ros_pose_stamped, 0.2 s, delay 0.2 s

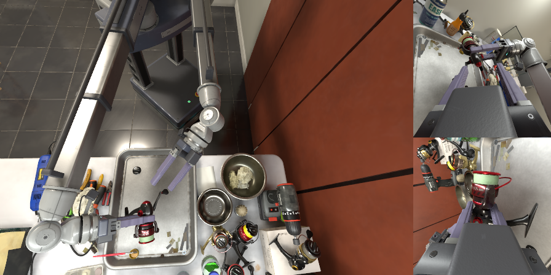R 693 -697 133, 49 65 -58, -50 -33 -80, 36. L 667 -594 195, 8 -94 -32, -53 -31 79, 60. Camera 787 -590 768, -21 31 -93, 73 68 6
right_pose: {position: {x: 0.6932, y: -0.6972, z: 0.1329}, orientation: {x: -0.809, y: 0.366, z: -0.102, w: 0.449}}
right_gripper: {position: 0.0364}
left_pose: {position: {x: 0.6671, y: -0.5937, z: 0.1951}, orientation: {x: 0.787, y: -0.200, z: 0.193, w: 0.551}}
left_gripper: {position: 0.0600}

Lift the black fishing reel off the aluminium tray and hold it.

right_pose: {position: {x: 0.6598, y: -0.6558, z: 0.1233}, orientation: {x: -0.820, y: 0.369, z: -0.083, w: 0.430}}
right_gripper: {position: 0.0002}
left_pose: {position: {x: 0.6670, y: -0.5918, z: 0.1872}, orientation: {x: 0.796, y: -0.197, z: 0.190, w: 0.540}}
